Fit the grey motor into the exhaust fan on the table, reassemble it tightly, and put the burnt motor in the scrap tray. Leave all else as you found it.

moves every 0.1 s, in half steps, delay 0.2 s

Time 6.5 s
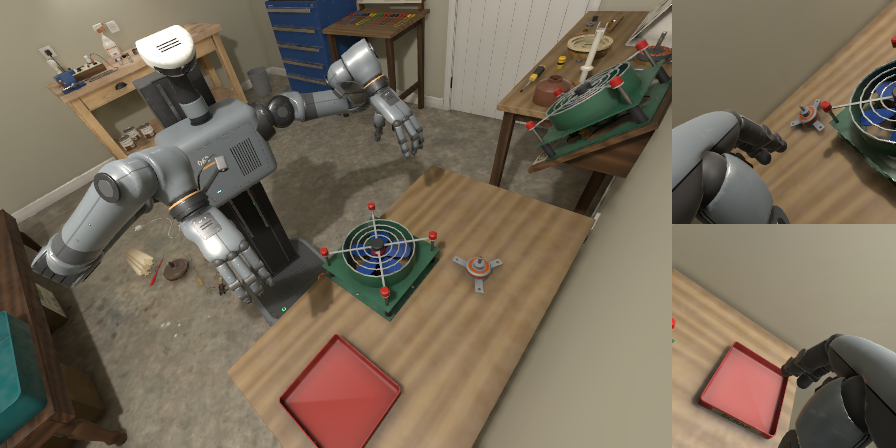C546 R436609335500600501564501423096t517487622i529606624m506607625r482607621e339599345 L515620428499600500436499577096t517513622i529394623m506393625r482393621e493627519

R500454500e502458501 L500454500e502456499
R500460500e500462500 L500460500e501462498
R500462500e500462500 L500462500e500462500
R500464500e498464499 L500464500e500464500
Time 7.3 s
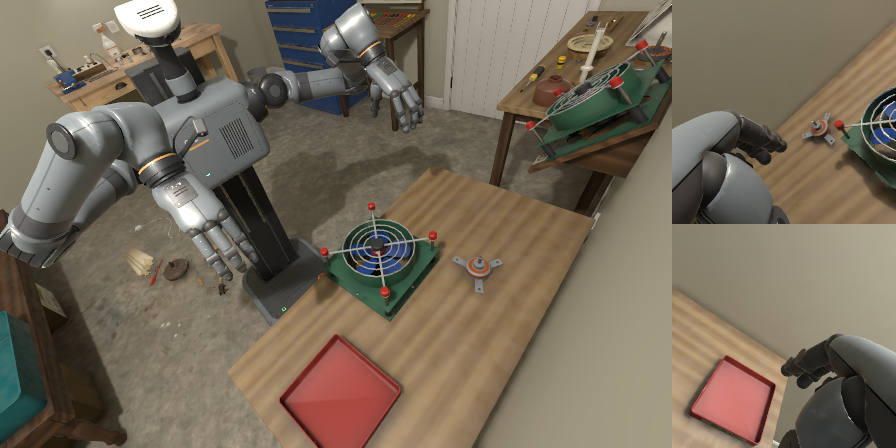C546 R436591335500600501564501423096t517487622i529606624m506607625r482607621e340582345 L515601428499600500436499577096t517513622i529394623m506393625r482393621e494609519

R500464500e500464500 L500464500e500464500
R500464500e500464500 L500466500e499466502
R500466500e500464500 L500466500e499466502
R500470500e498468499 L499470502e498470501
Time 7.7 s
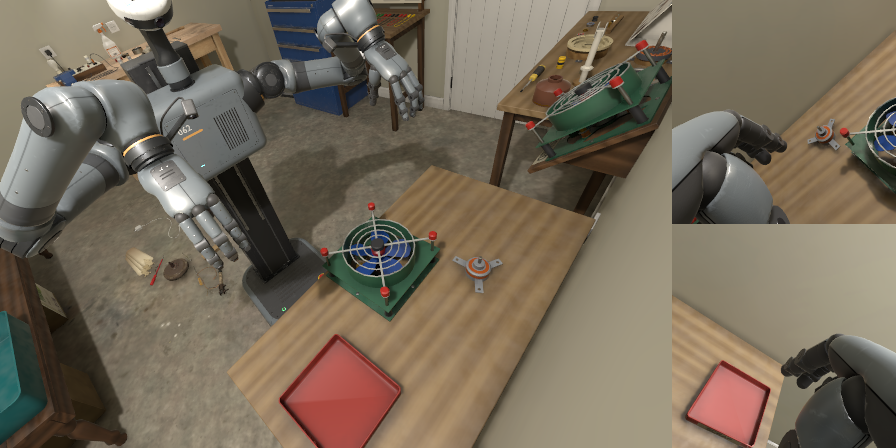C546 R436582335500600501564501423096t517487622i529606624m506607625r482607621e340571345 L515592428499600500436499577096t517513622i529394623m506393625r482393621e494599519

R500480500e496474499 L500480500e495476503
hold
hold
L500500500
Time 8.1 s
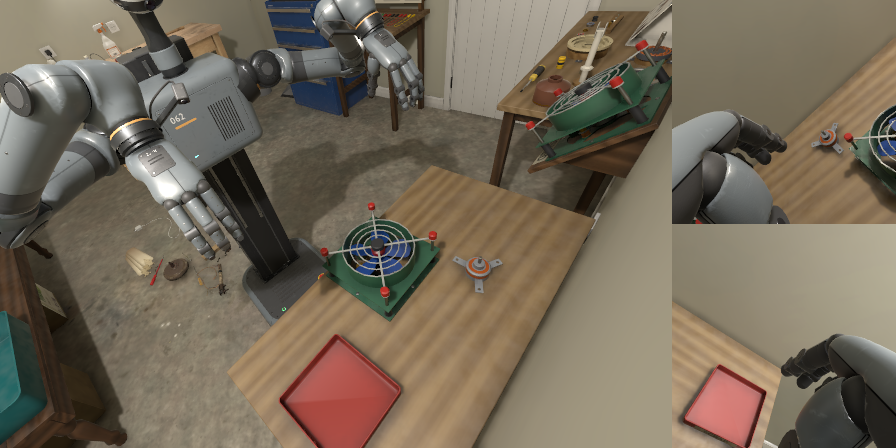C546 R436577335500600501564501423096t517487622i529606623m506607625r482607621e339566345 L515588428499600500436500577096t517513622i529394623m506393625r482393621e493594519

hold
hold
B502500500
B511500498
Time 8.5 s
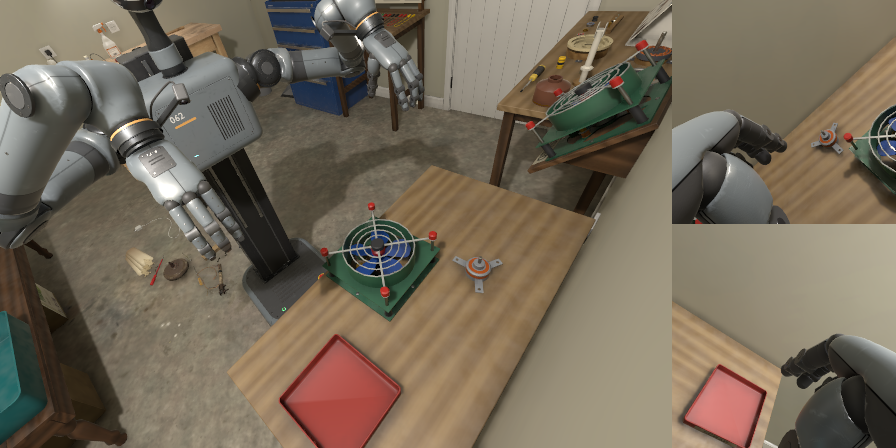C546 R436577335500600501564501423096t517487622i529606624m506607625r482607621e339566345 L515588428499600500436499577096t517513622i529394623m506393625r482393621e493594519

B526500494
B540500491
B549499489
B551499489
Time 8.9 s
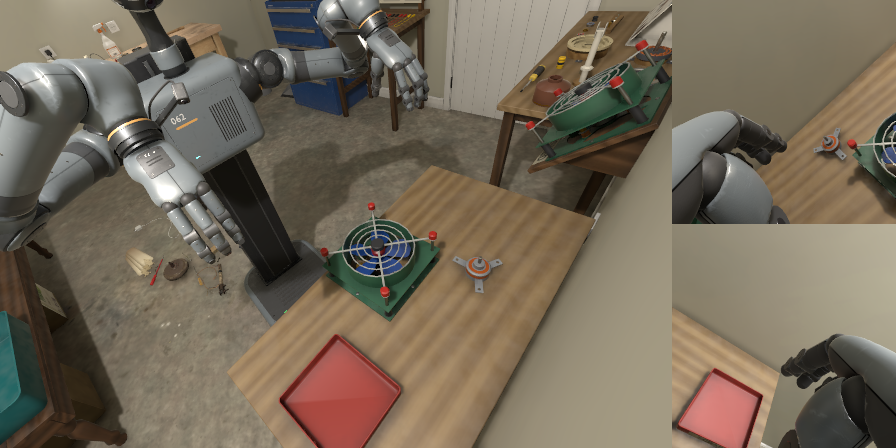C546 R440576327500600500563500423096t517487622i529606624m506607625r482607621e344566337 L520587420499600499437500578096t517513622i529394623m506393625r482393621e500594510

B547499490
B536500494
B522500497
B508500502
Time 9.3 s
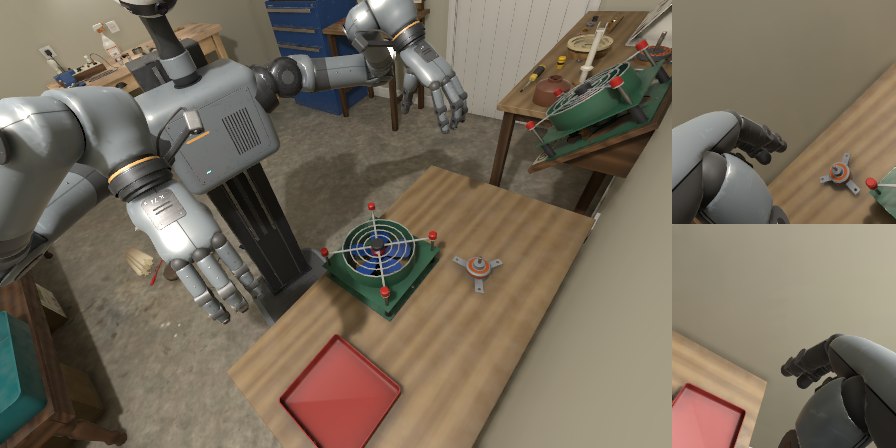C546 R449578308500600501561501421096t517487622i529606623m506607625r482607621e351566325 L532588398499600500440499580096t517513622i529394623m506393625r482393621e512594494

B502500514
B503500532
R501498502 L501500504 B506500550
R511502499 B509500561
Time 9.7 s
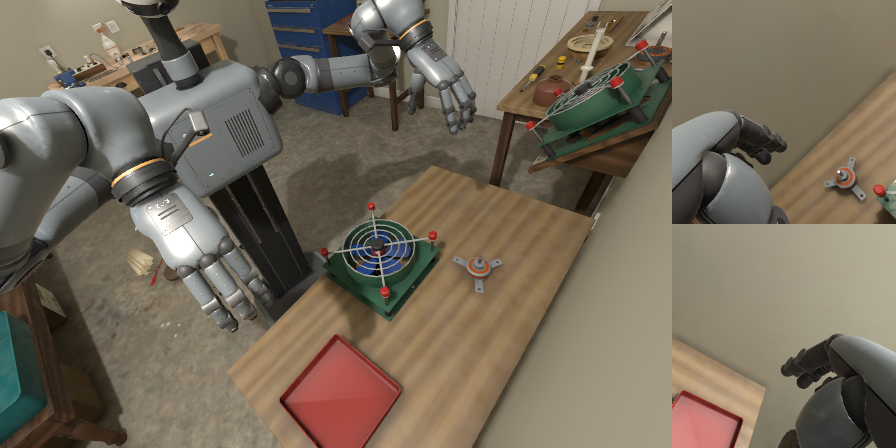C546 R455577309500600501564500423096t517487622i529606623m506607625r482607621e359566319 L535587402499600500437500577096t517513622i529394623m506393625r482393621e514594493

L508504500 B510501565
B510501561
B508500551
B505500536
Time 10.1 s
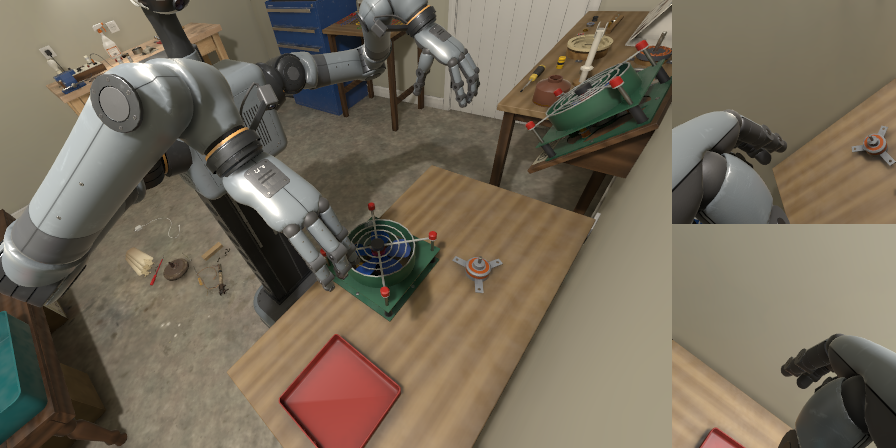C546 R481578318499600501576501435096t517487622i529606623m506607625r482607621e380566313 L544588423499600500425499566096t517513622i529394623m506393625r482393621e508594507

R494500498 B503500518
R495500496 L497498495
hold
hold
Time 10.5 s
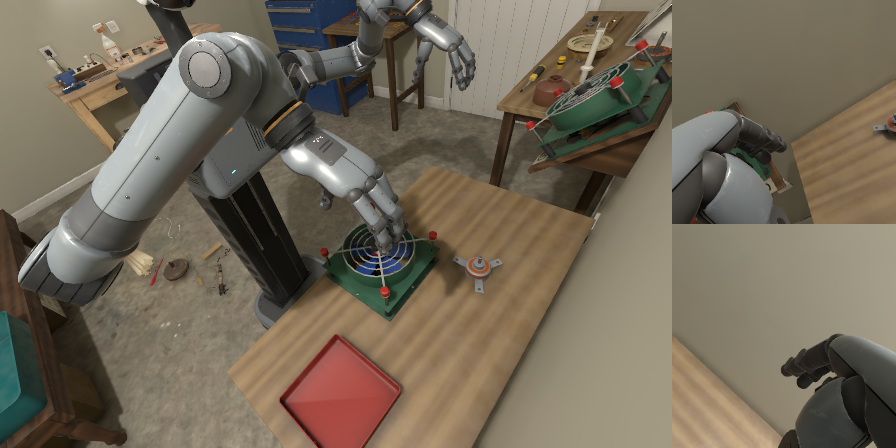C546 R493577326499600500582501442096t517487622i529606623m506607625r482607621e397566310 L546588436499600499419500558096t517513622i529394623m506393625r482393621e501594518

hold
hold
hold
hold
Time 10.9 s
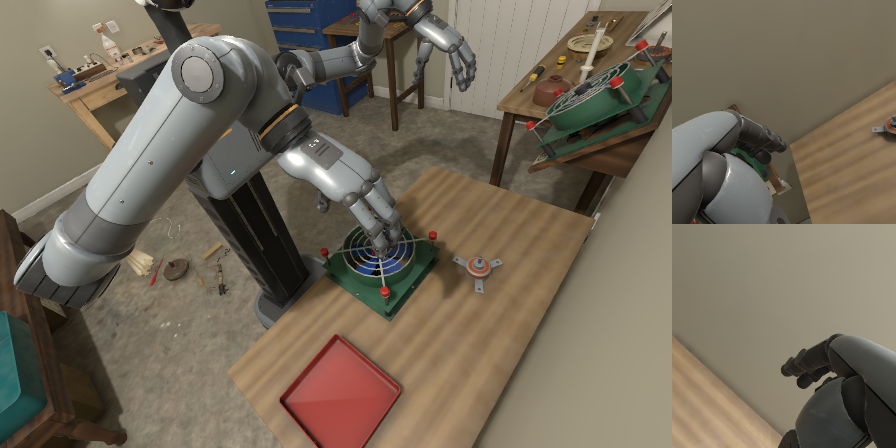C546 R492577324500600501581501442096t517487622i529606623m506607625r482607621e396566310 L546588435499600500419500559096t517513622i529394623m506393625r482393621e502594518

hold
hold
hold
hold
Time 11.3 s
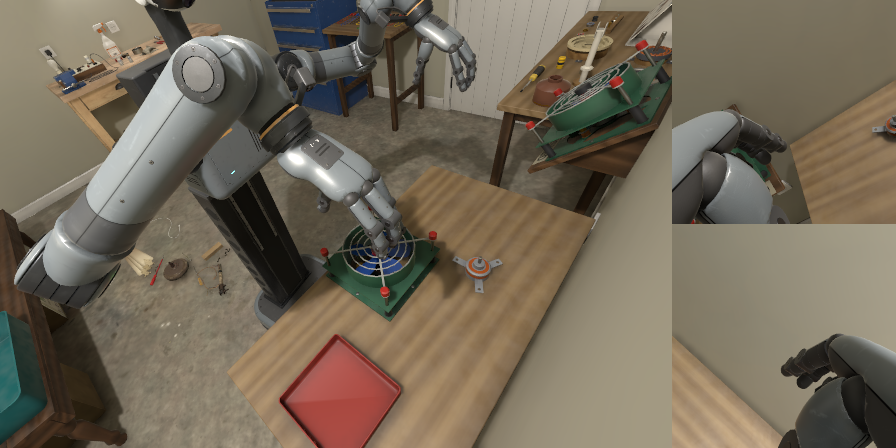C546 R492577324500600501581501442096t517487622i529606623m506607625r482607621e396566310 L546588435499600500419500559096t517513622i529394623m506393625r482393621e502594518

Lr501511501
Lr504542495
Lr505563468
Lr504550450
Lr501523457
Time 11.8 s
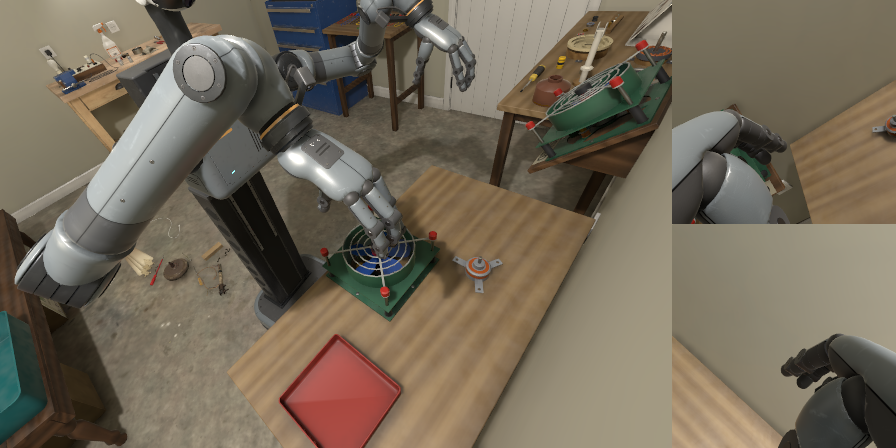C546 R493577325500600500581501442096t517487622i529606623m506607625r482607621e397566310 L546588435499600500419500559096t517513622i529394623m506393625r484410622e502594518

hold
Lr500501493
Lr500499495
hold
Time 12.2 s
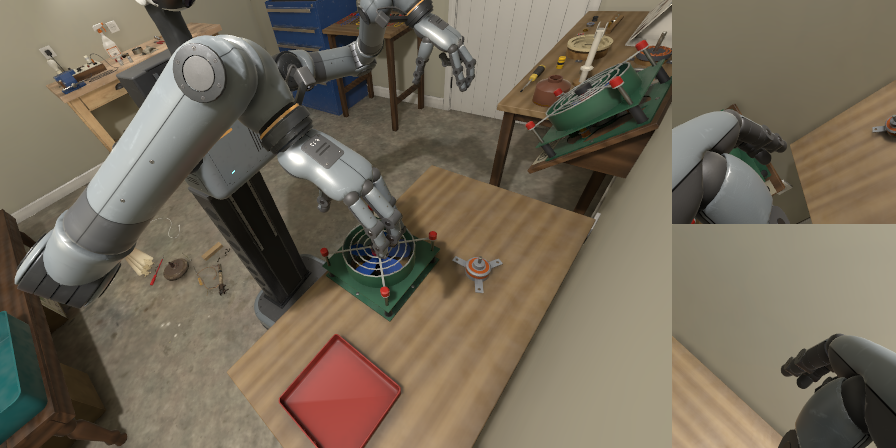C546 R493577325500600500581501442096t517487622i529606623m506607625r482607621e397566310 L546588435499600500419500559096t517513622i529394623m506393625r487461571e502594518

Rr501490501
Rr504458495
Rr505437468
Rr503450449
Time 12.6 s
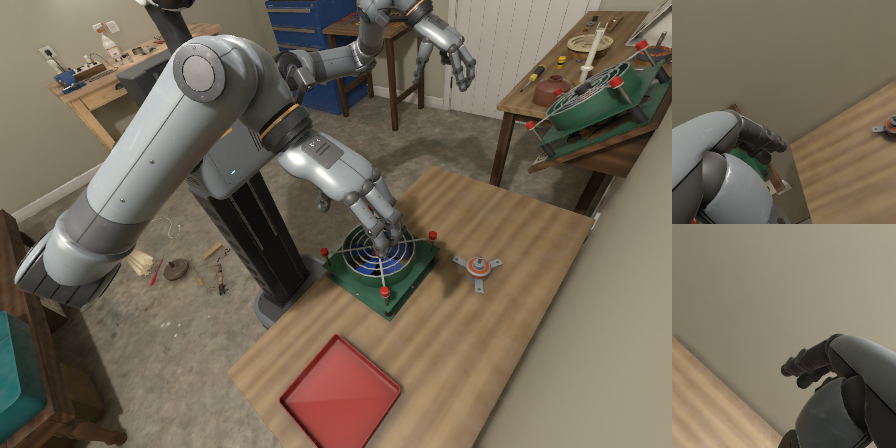C546 R493577325500600500581501442096t517487622i529606623m506607625r483599622e397566310 L546588435499600500419500559096t517513622i529394623m506393625r487460567e502594518

Rr501478455
hold
Rr500500492
hold
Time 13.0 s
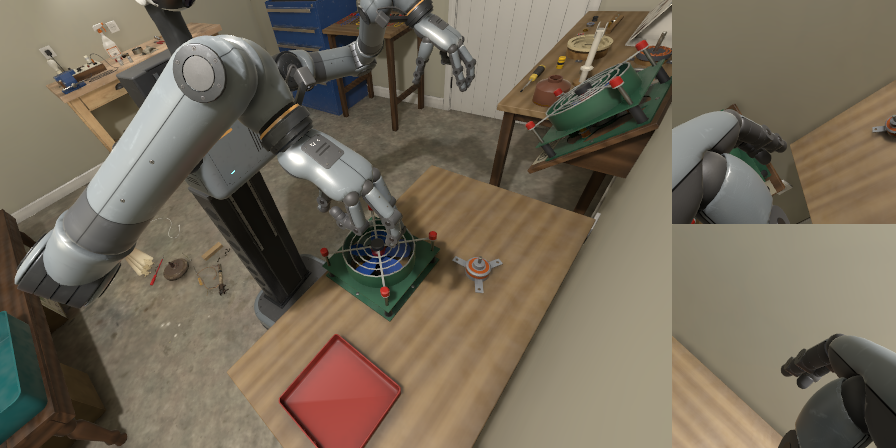C546 R493577325500600500581501442096t517487622i529606623m506607625r487540571e397566310 L546588435499600500419500559096t517513622i529394623m506393625r487460567e502594518

R499502502
R501508504504500499500
R504518514513502500500
R506530523521502500500e496506499
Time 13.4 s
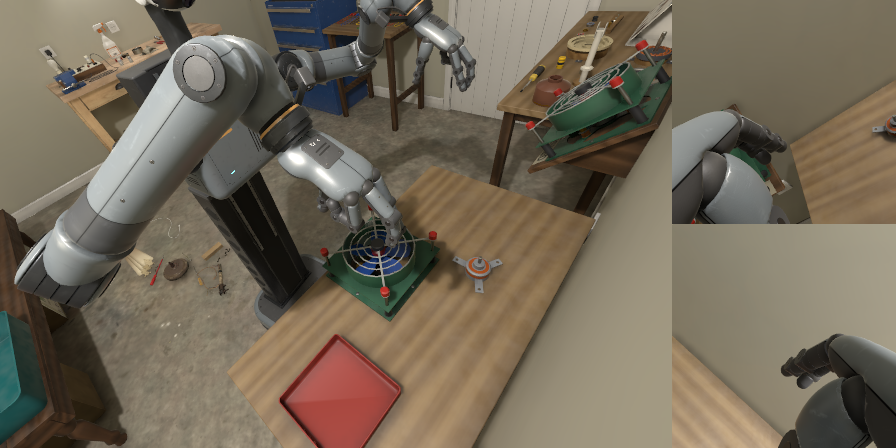C546 R493577325500600500581501442096t517487622i529606623m506607625r487540567e397566310 L546588435499600500419500559096t517513622i529394623m506393625r487460567e502594518

R507540531527504500500e494510498
R509548540537506501500e494514498
R510550553546508501500e492518498
R509546561554512499500e492524498
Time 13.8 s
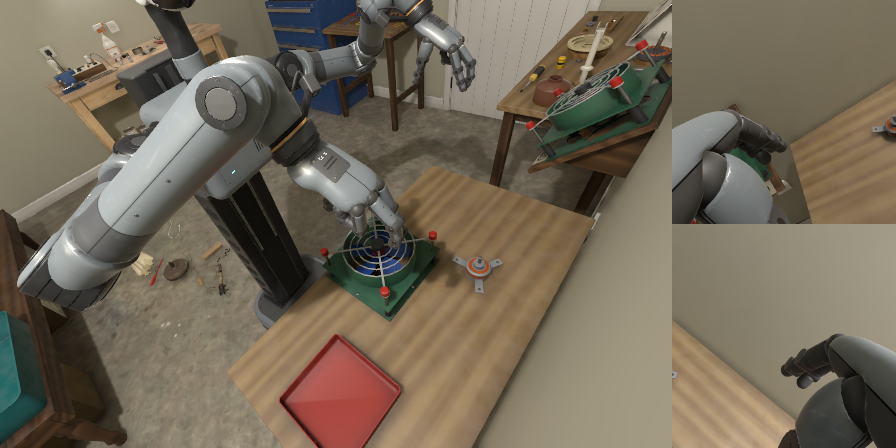C546 R494584330500599515580509441096t517487622i529606623m506607625r487540567e396568310 L546588435499600500419500559096t517513622i529394623m506393625r487460567e502594518

R510532572561516497500e492526498
R512514579570520497500e492522498
R515490584578524498500e488522499
R519462583586530498500e488520499
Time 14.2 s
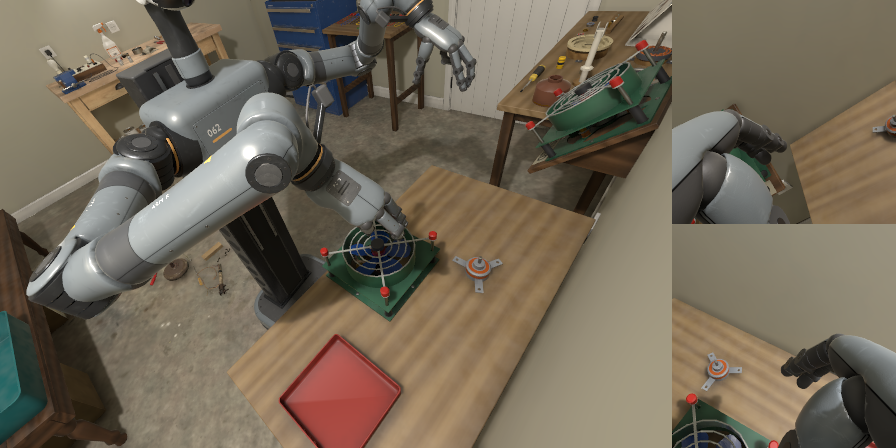C546 R497593347505581558574536443096t517487622i529606623m506607625r487540567e394574309 L546588435499600500419499559096t517513622i529394623m506393625r487460567e501594518

R522436575594534500500e488514499
R522416561601538505500e482520499
R524404538607540511500e484518499
R528400512615542519500e485516500
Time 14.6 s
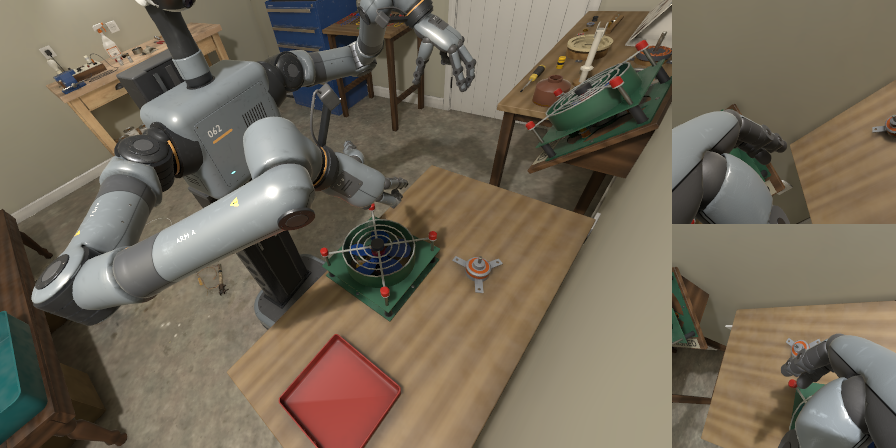C546 R501584364521537591564565459096t517487622i529606623m506607625r487540567e392577309 L546588435499600500419499559096t517513622i529394623m506393625r487460567e502594518

R532402484621542527500e485518500
R533408458626542533500e485516500
R533426437626540539500e481518501
R532446420627538543500e483516501
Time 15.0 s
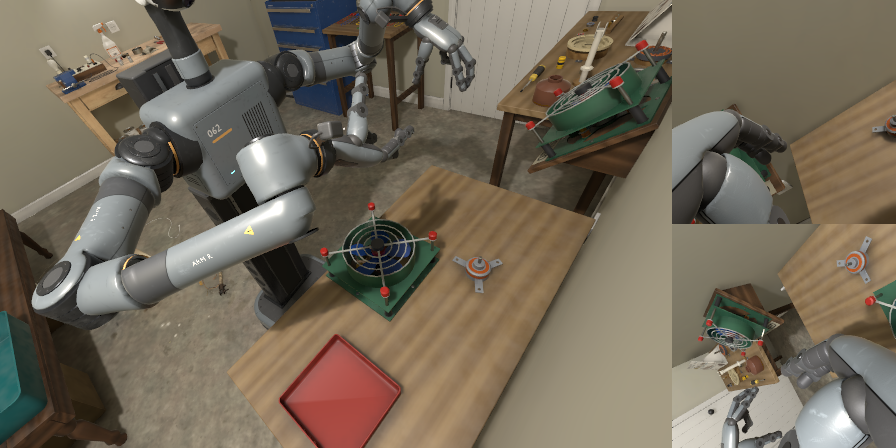C546 R510557366555457572544588518096t517487622i529606623m506607625r487540567e388581309 L546588435499600500419500559096t517513622i529394623m506393625r487460567e502594518

R530472411628536546500e489512501
R526504410628534548500e487512500
R521534414627532552500
R513560427622530554500
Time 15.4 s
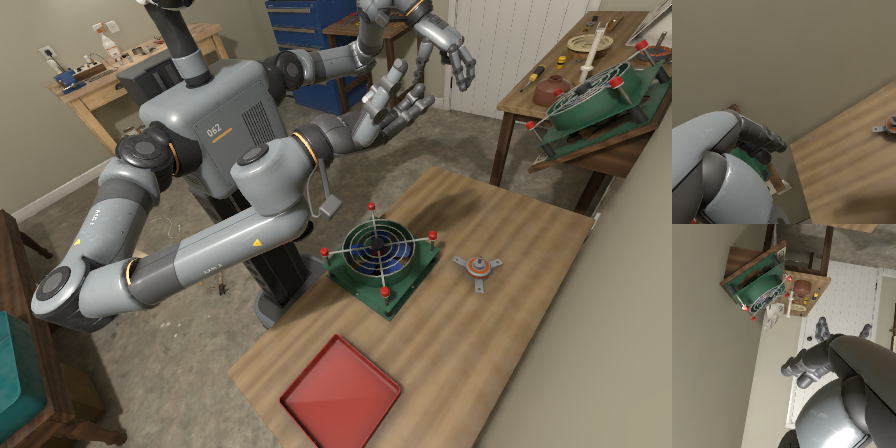C546 R518547345584447498533550580096t517487622i529606623m506607625r487540567e385583309 L546588435499600500419500559096t517513622i529394623m506393625r487460567e502594518

R502574444616530553500
R492580464608530552500
R484582485599528552500
R474580505592526550500e494500500
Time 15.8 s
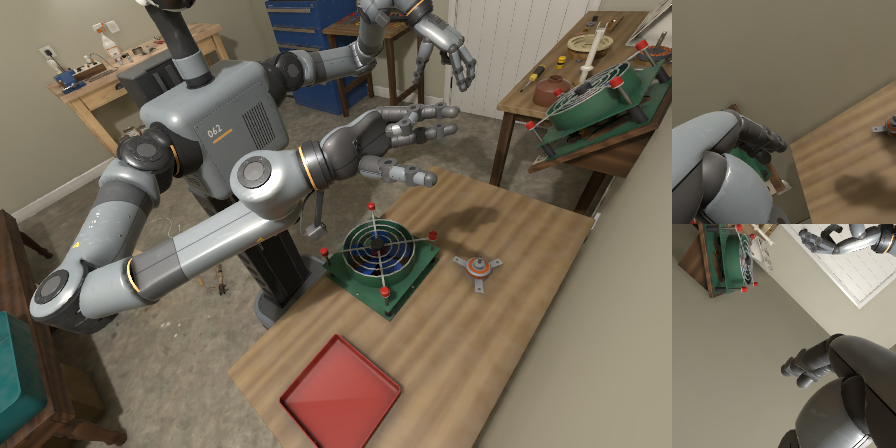C546 R520561330590499456544491590096t517487622i529606623m506607625r487540567e384584309 L546588435499600500419499559096t517513622i529394623m506393625r487460567e502594518

R466582517583528549500e496504501
R459586519575528551500e494500500
R451598511566532553500
R446606499555534554500
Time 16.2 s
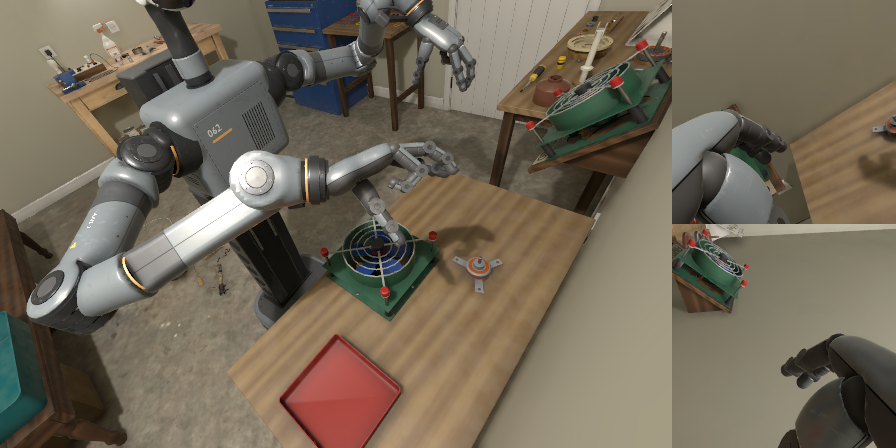C546 R513584331564569465574458552096t517487622i529606623m506607625r487540567e382584309 L546588435499600500419499559096t517513622i529394623m506393625r487460567e502594518

R443610489546536551500
R442604483537536546500
R445592482528532539500
R454572485520526531500
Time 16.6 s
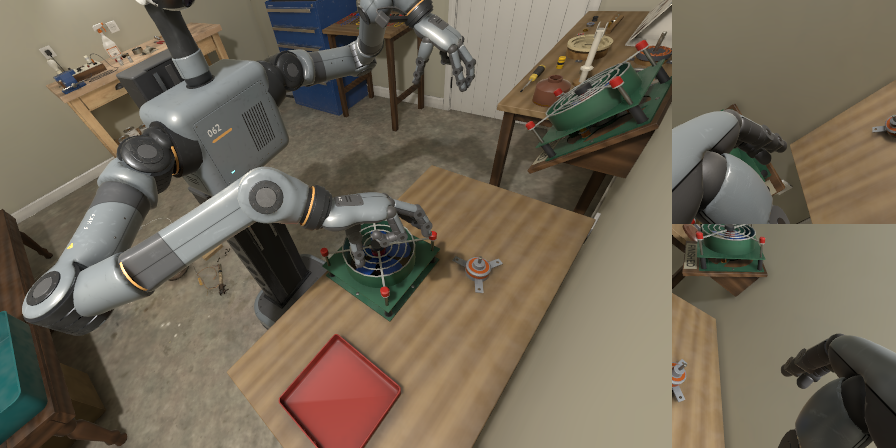C546 R499609331524596488596478515096t517487622i529606623m506607625r487540567e378585310 L546588435499600500419499559096t517513622i529394623m506393625r487460567e502594518

R466552488514520525500
R478530491506512514500
R490512497502504507500
hold
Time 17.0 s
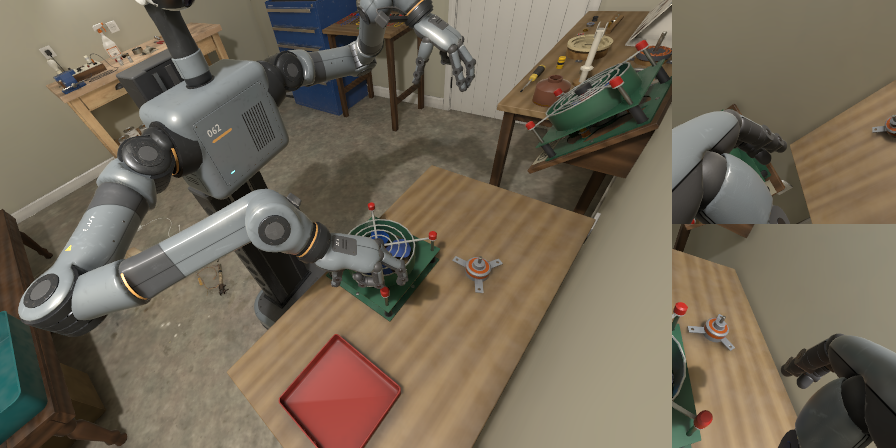C546 R490623328503600499600497496096t517487622i529606623m506607625r487540567e376586310 L546588435499600500419500559096t517513622i529394623m506393625r487460567e502594518

hold
hold
R508514509t500504501i500497501m500496500 L496514484500506500500t500496501i500503501m500504500
R517532520t500509502i499491501m500491500 L492530464500514500500t500491502i499509501m500509500
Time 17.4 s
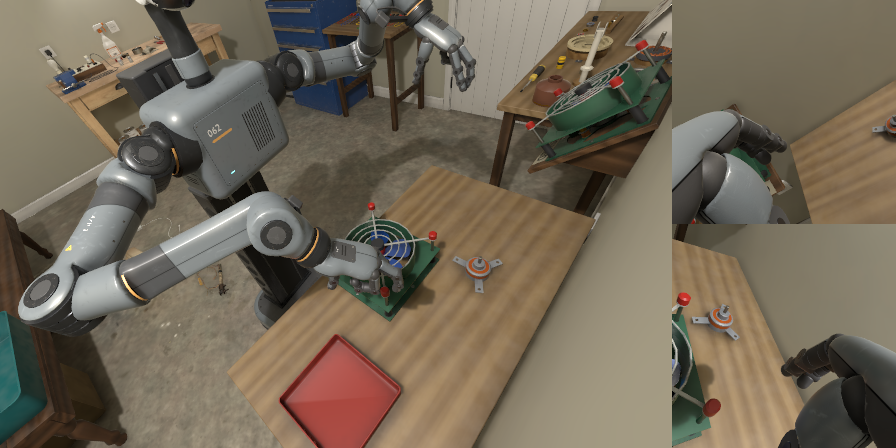C546 R488625328500600500600500494096t517487622i529606623m506607625r487540567e376586310 L546588435499600500419500559096t517513622i529394623m506393625r487460567e502594518

R528550531t500510501i499489501m500488500 L488548442500522500500t500490501i499511501m500512500
R537560538t500512501i499488500m500488500 L486560427500528500500t500488501i499512500m500512500
R532554534499502498500t500512500i499489500m500488500 L484566420500530500500t500488500i499511500m500512500
R522538525t500511500i499489500m500488500 L484568420500530500500t500489500i499511500m500512500
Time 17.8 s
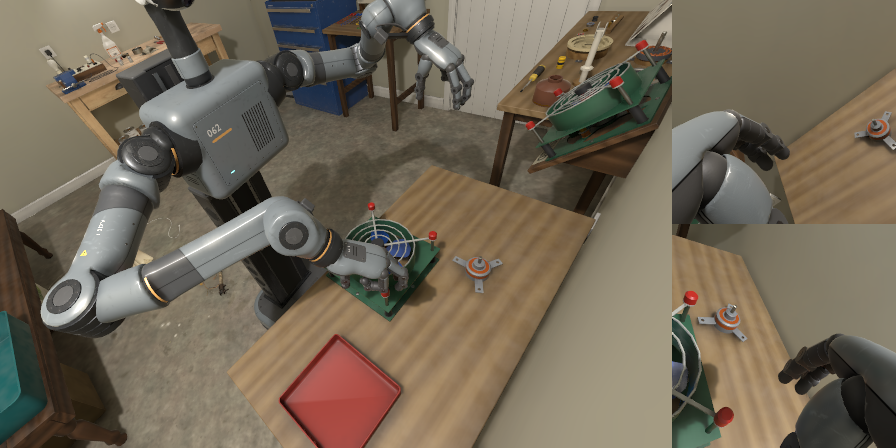C546 R493633333499600500600501494082t517497624i528595625m506596625r487540567e380591311 L543596426499600500427499569082t517503624i528405625m506404625r487460567e502595516

R511520514t500511500i499489500m500488500 L482568420498532499500t500488500i499511500m500512500
Rt500512500i499489500m500488500 L480568419498532499500t500488500i499511500m500512500
Rt500511500i499488500m500488500 L480568419498532499500t500490500i499512500m500512500
Rt500509500i500495500m500495500 L482568420498530499500t500491500i500505500m500505500
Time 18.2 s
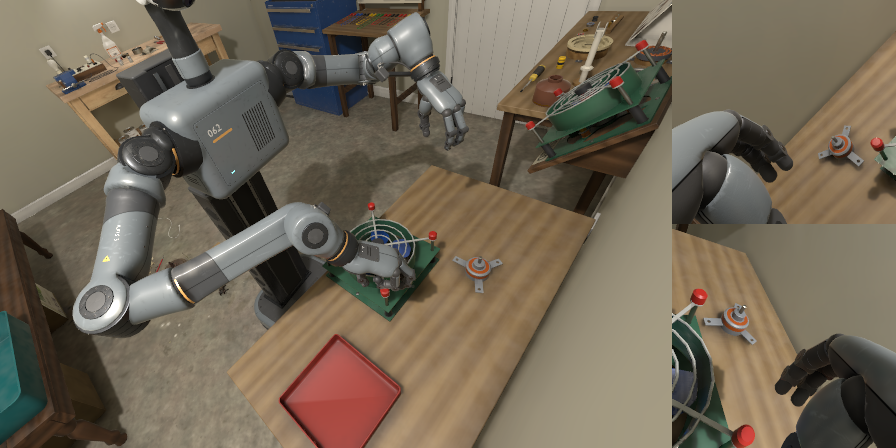C546 R497640338500600499600500493050t517513624i526579625m506579625r487540567e386598313 L539613406499600501448499585049t517487624i526421625m506421625r487460567e507601506

Rt500503500i499495500m500495500 L484568420498530499500t500497500i499505500m500505500
Rt500503500m500497500 L482568420498532499500t500497500
Rt500499500i500499500m500499500 L482568418498532499500t500500499i500501500m500501500
Rt500511498i500494499m500495499r500500499 L483564422499530498500t500489498i500506499m500505499r500500499
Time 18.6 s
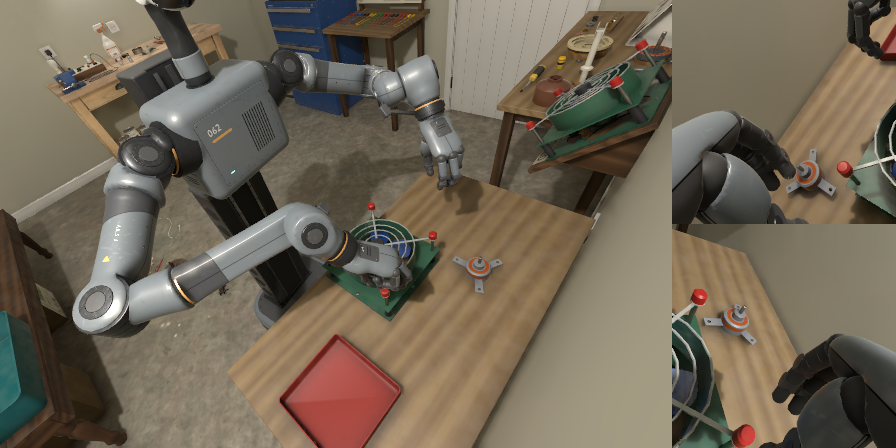C546 R497640338501600499600499493035t517520624i526572625m506572625r487540567e386598313 L535626390499600501467499594035t517480624i526428625m506428625r487460567e509606498

Rt500502500i500499500m500499500r500500499 L487552438499524498500t500498500i500501500m500501500r500500501
Rt500508498i500496499m500496499 L490536457498516499500t500493499i500504499m500504499r500500499
Rt500497500i500502500m500501500r500500501 L494518477t500503501i500498500m500499500r500500501
L500504494500502500500
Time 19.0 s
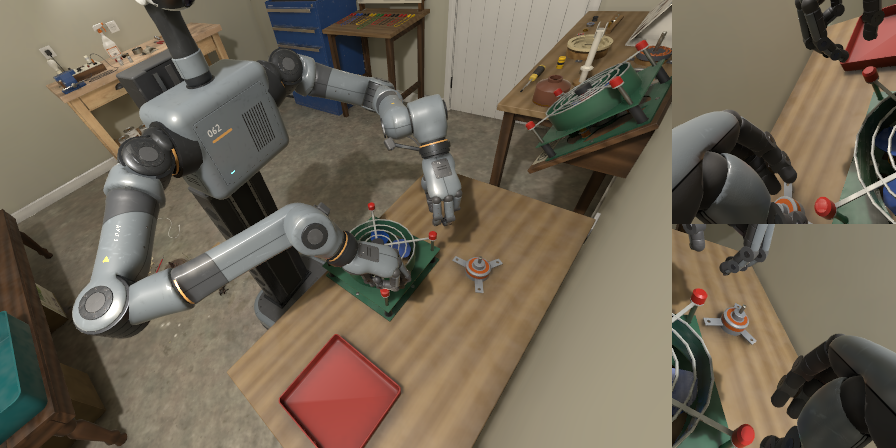C546 R497640338501600500600499493026t517526623i525568624m506569624r487540566e386598313 L531639374500600500488500599026t517474623i525432624m506431624r487460567e510612483

hold
hold
R498520506502498501500 L496520505498500499500
R497540512 L491538510
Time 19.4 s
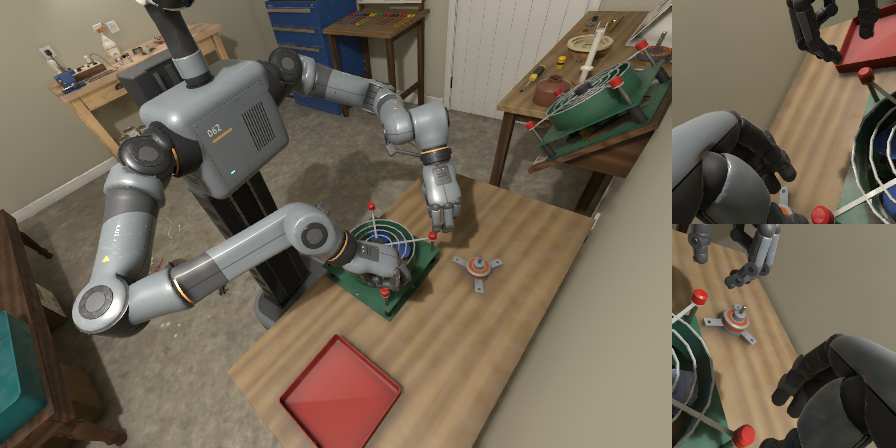C546 R497640338501600499600499493030t517524623i526570624m506569624r487540567e386598313 L531640373500600500489500599029t517476624i526430624m506431624r487460567e510612482

R497548510 L491546510
R498548506499500502500t500502500i500498500m500498500 L496548507t500496500i500502500m500502500
R499538504t500504500i500496500m500496500e501508502 L497540503t500494500i500504500m500504500
R499526502e499506502 L498526499
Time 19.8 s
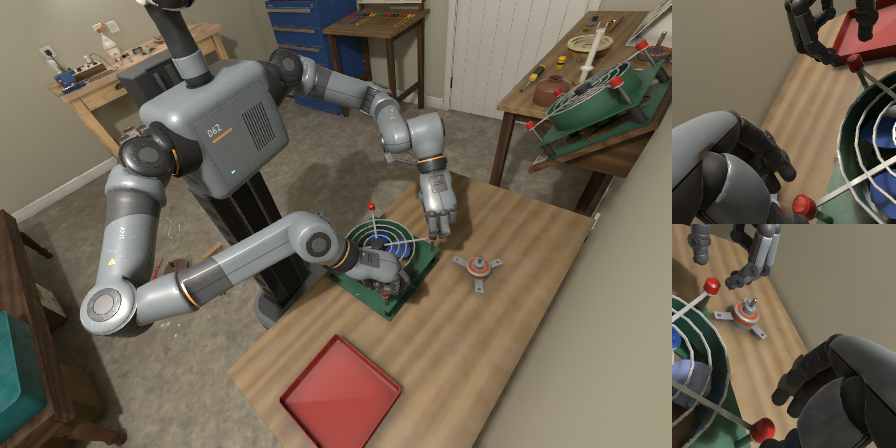C546 R497648340500600500600500494030t517523623i526570624m506569624r487540567e385601314 L529648375500600500489501599029t517476624i526430624m506431624r487460567e508615485

R501514498t500503500i500496500m500496500 L500514500t500495500i500504500m500504500
R500506500t500503500i500496500m500496500 Lt500496500i500504500m500504500
Ri500496500m500496500 L500502500t500496500i500504500m500504500
R499500502t500503500i500496500m500496500 L500502500t500495500i500504500m500499500
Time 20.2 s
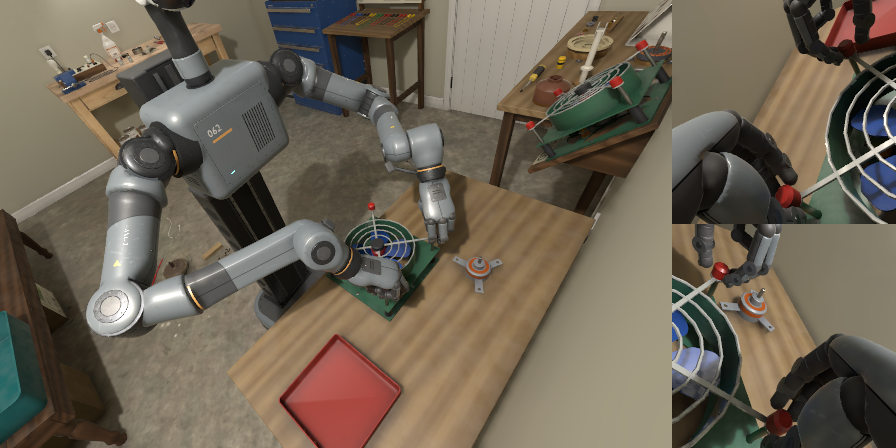C546 R497653340499600500600501494020t517528623i525564624m506564624r487540567e386604315 L529653375500600500489500599017t517469624i525435625m506436624r487460567e507617486

Ri500495500m500496500 Lt500499500i500501500m500500501
Rt500503500i500501500m500501500 L499500502t501489496i500505498m500506498r500500498
R498498499t500503501i500501500m500501500 L500498500t502480492i499510497m500511496r500500497
Rt500499500i500498499m500499499 L500496500t502482493i499509497m500509496r500500497
R500498500t501510497i499490497m500492497r500500498 Lt502480492i499510496m500510495r500500497
Rt502522492i499485496m500487495r500500497 Lt502477491i499512496m500511495r500500497
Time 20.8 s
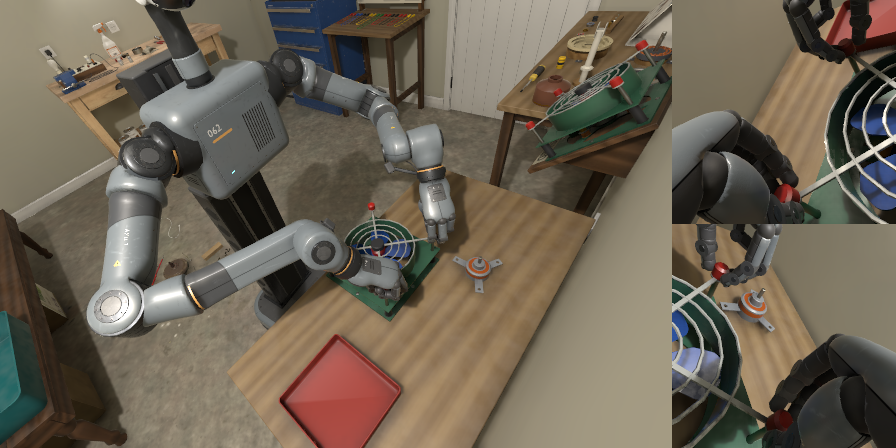C546 R497653340499600500600501494015t517531623i525563625m506562625r487540567e386604315 L529654375500600500489500599011t517465623i525438624m506438624r487460565e506617486

Rt502522492r500500497 Lt502475489i499513495m500512494r500500497
Rt502520492r500500497 Lt503472487i499514495m500513494r500500497
Rm500491496r500500497 Lr500500497
Rt502520493r500500497
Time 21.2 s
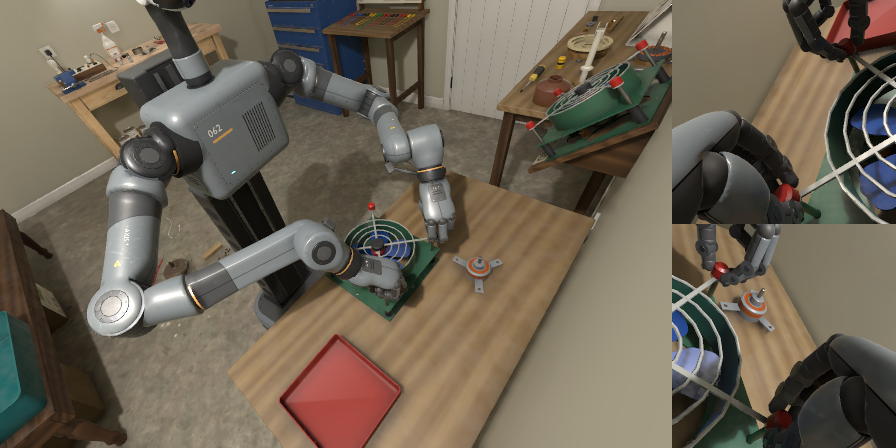C546 R497653340499600500600501494010t517533623i525560625m506559624r487540564e386604315 L529654375500600500489500599010t517465623i525438624m506438624r487460562e506617486

R498496501r500500497 Lr500499498
R496494501
Rt502521492i499487495m500490496r500501497
Rt502524491i499485494m500488495 Lr500499499
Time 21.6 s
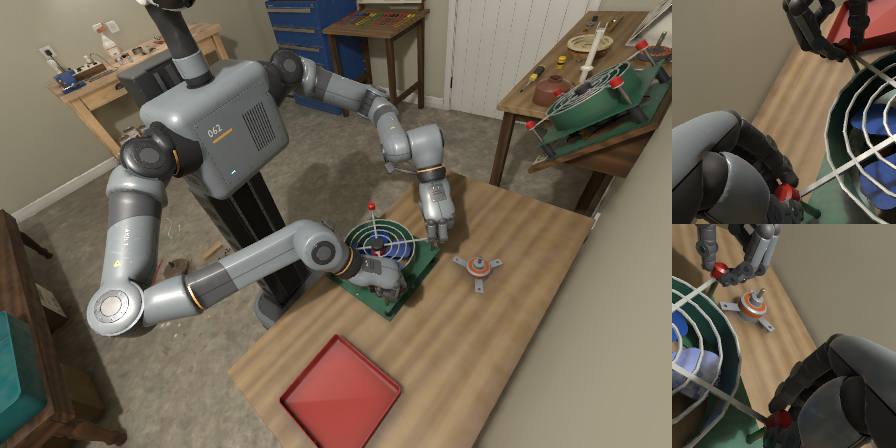C546 R497653340499600500600501494010t517533623i525560625m506559624r487540560e385604315 L529654375500600500489500599009t518464623i525438624m506438624r487459558e506617486

R498496499t503526489i499483493m500486493r500501498
Rt503528488i499482493r500501499
Rr500501499
Rr500501499 L498490499
L498484499
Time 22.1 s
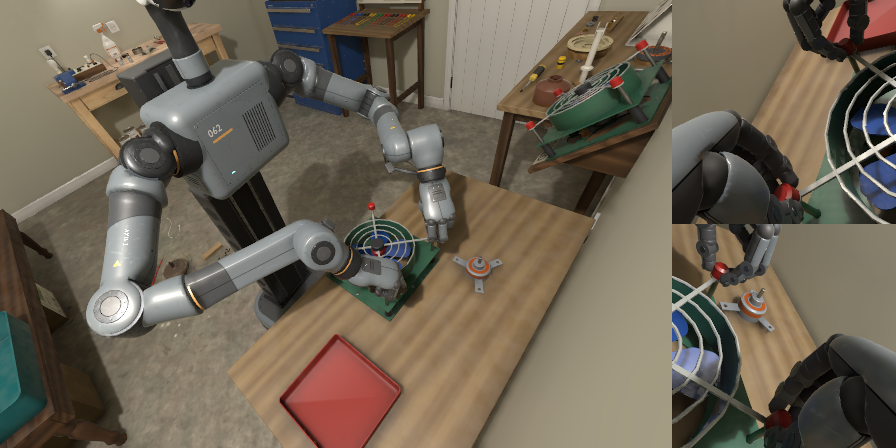C546 R497653340499600500600501494010t517534623i525560625m506559624r487542557e386604315 L529654375500600500489500599009t518464623i525438624m506438624r487458557e506617486

L498476499
L498474499
L498478501t503476490i499513495m500512495r500499499
R498494499 L498474501t503478491
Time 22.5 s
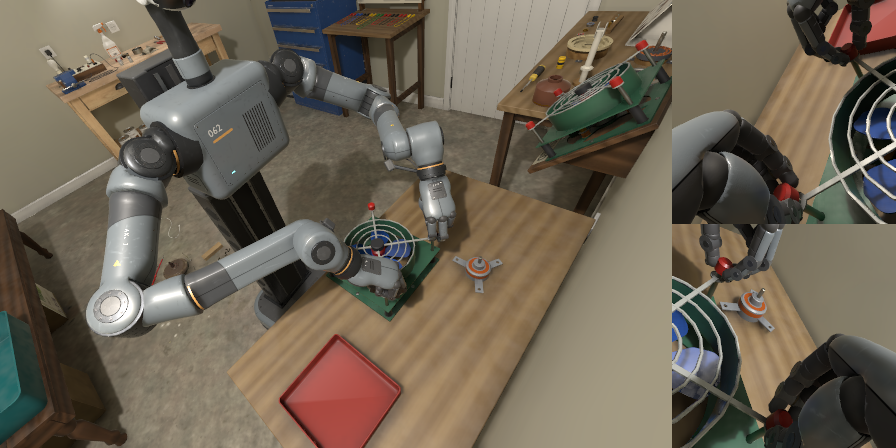C546 R497653340499600500600501494009t517534623i525561625m506559624r486543556e386604315 L529650375500600499489501599009t516464622i525438624m506438624r487458557e507616485

R498492499 L498472501m500512495
R498486499 L499478502i499512496
R498478501 L499488502
R498474501
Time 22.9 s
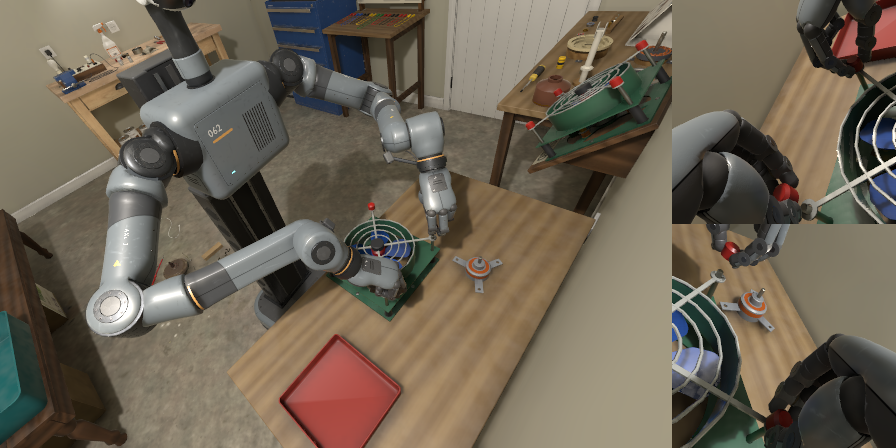C546 R497653340499600500600501494010t517534623i525561625m506559624r486543556e386604314 L529645375500600499489501599009t516464623i525439624m506438624r486457556e508615485

R499476502
R500474500
R500472500t505527488m500486493
R500478500
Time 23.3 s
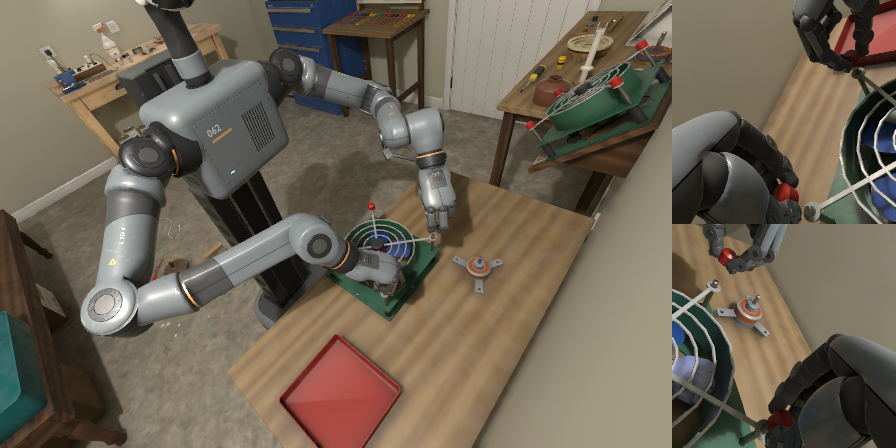C546 R496648340500600500600500494009t516534623i525560625m506559624r486543556e386601314 L529644375500600499489501599009t516464623i525438624m506438624r486457556e509614485

hold
Lt505478491
R500500500t504521492i499486494m500489495
Rt504518493i499487495m500490495
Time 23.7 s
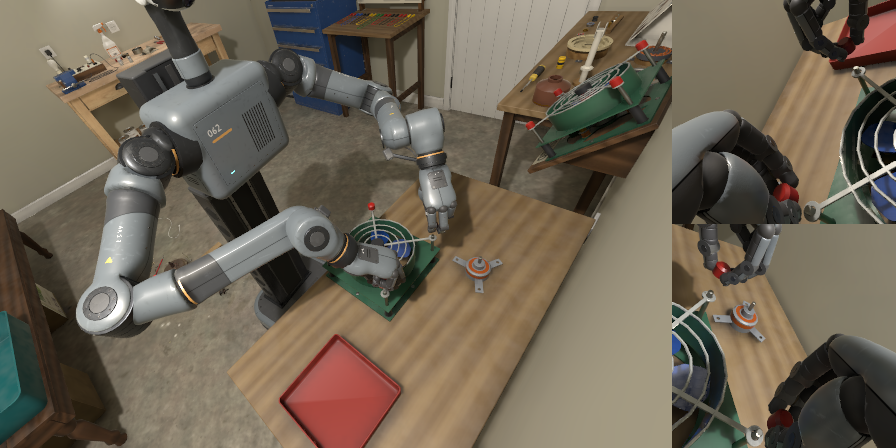C546 R496644340499600500600501494009t516534623i525560625m506559624r486543556e386600313 L529644375500600500489500599009t516464623i525438624m506438624r486457556e509614485

Lt504481492i499511496m500511495
Rm500491496 Lt503482493m500510495
hold
R500502500 Li499510497m500509496
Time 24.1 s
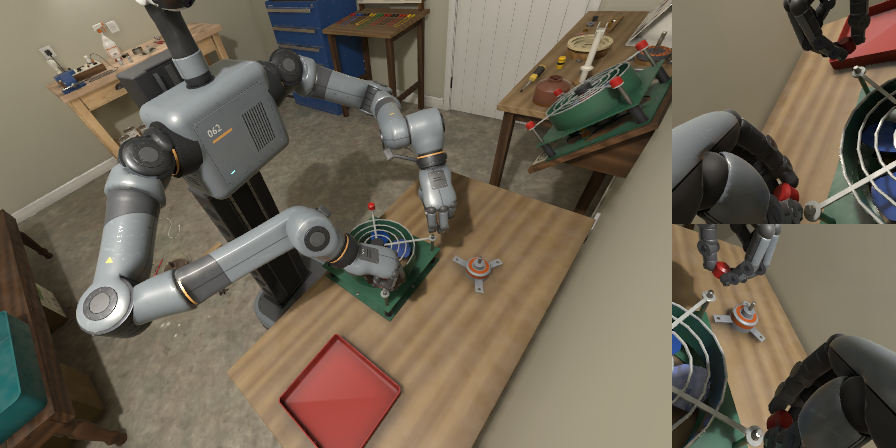C546 R496644340499600500600501494010t517533623i525560625m506558624r486543556e386600313 L529644375500600500489500599009t517464623i525438624m506438624r486457556e509614485

hold
hold
hold
R506506481500502500500t503515495i499490496m500493497 L505502512500492500500t502486495i499509497m500508497
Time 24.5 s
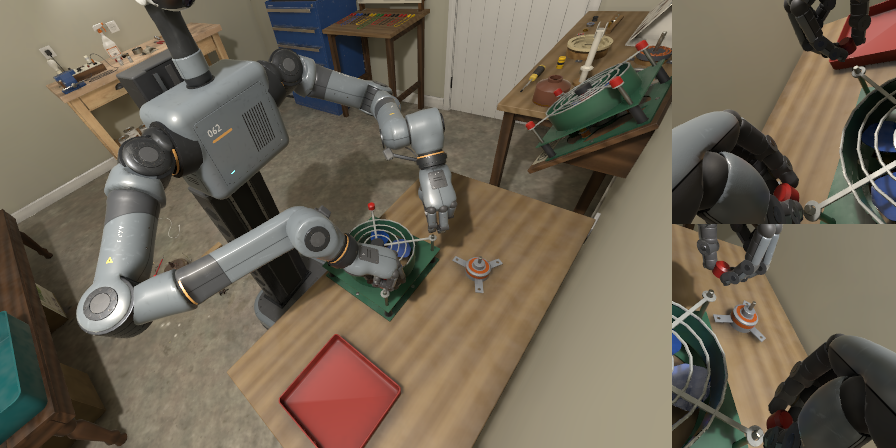C546 R496644340499600500600501494010t517533623i525560625m506559624r486543556e386600313 L529644375500600500489500599009t517464623i525438624m506438624r486457556e509614485

R512516460500506500500t502513497i499491497m500494498 L512506524500486500500t502488496i499508497m500506497
R519528437500512500500t502511497i499492497m500495498 L517508534500482500500t502490497i499507498m500506498
R522538419501516498500t502510497m500496498 L518512537500478500500t502491497i500505498m500505498
R524544411501516498500t502510497i499493498m500497499 L518520532500480500500t502492498
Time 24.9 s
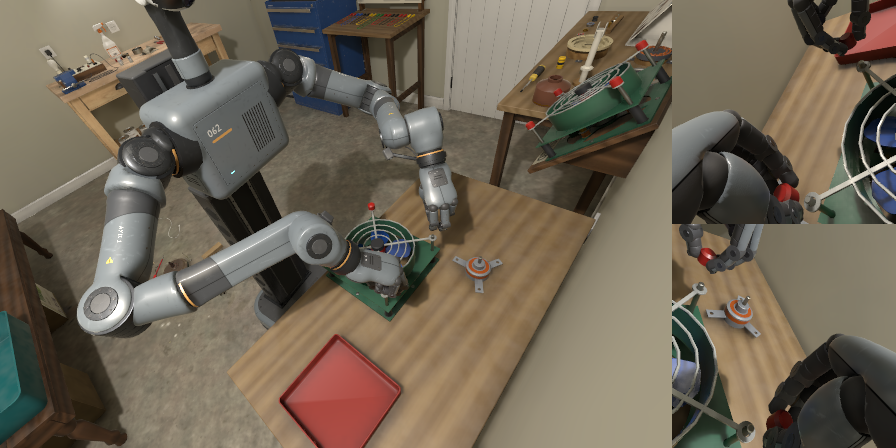C546 R498646336499600500600501492011t517532623i525560625m506559624r486543556e386600313 L530645378500600500483500599010t517465623i525438624m506438624r486457556e508614488

R524544411498516499500t502511497 L513532527500484500500t501492498m500504499
R525546409498516499500t502512497m500496499 L514556529500484500500t501493498i500504499
R525546407500516500500t502513496i499492497m500495497e527508506 L516578532500482500500m500503499
R525546409500516500500t501512496e533506508 L514590529500484500500
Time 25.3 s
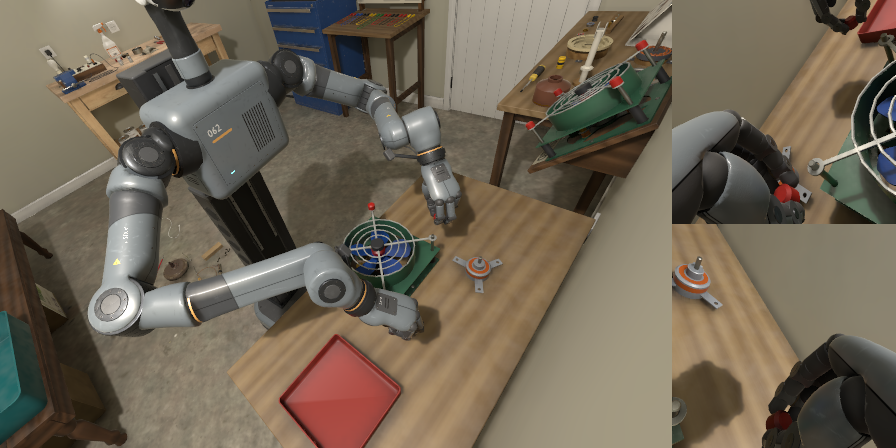C546 R503655317499600501598501480011t518532623i525560625m506559624r486543556e389603314 L534649385500600499469501595011t518466623i525438624m506438624r486457556e505616494

R524544411498516499500t501512497m500495498 L512592524500486500500
R523544415498516499500m500496499 L508580517500490500500
R520542425499516498500 L504560507
R514542444499512498500 L503540503
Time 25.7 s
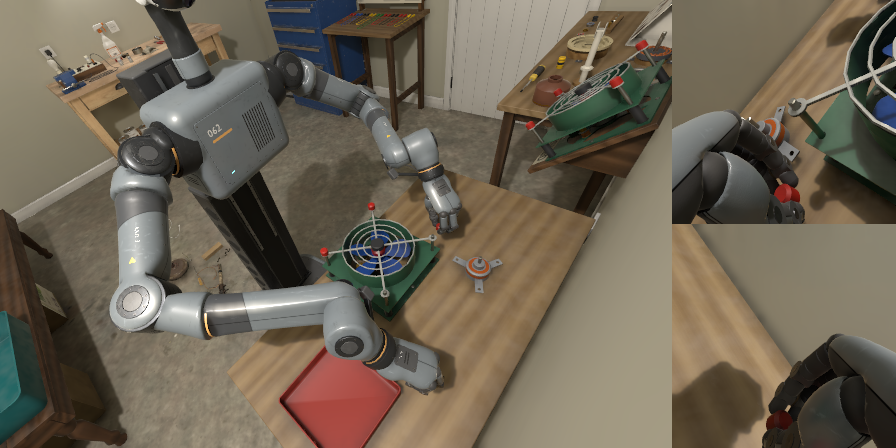C546 R509667294499600501594501467011t517532623i525560624m506559624r486543556e399605317 L538670391500600500456500590011t518466623i525438624m506438624r486457556e497624499

R510540465 L501528502t500495499i500503500m500503499
R506532485 L499514502t500498500i500501500m500501500
R502526494t502509497i500495498m500497498 Lt500501500i500499500m500499500
R500514500t501503499i500498499m500499499 L500500500t500501500m500499500
